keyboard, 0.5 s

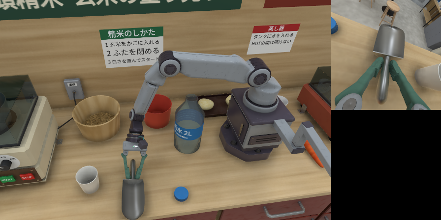R -112 759 487, -5 66 -75, -98 -18 -9, 15. Camera 800, 0 67 74, 100 -1 0

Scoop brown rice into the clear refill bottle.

> a9 r93 w24 i2 e5 l2 x13
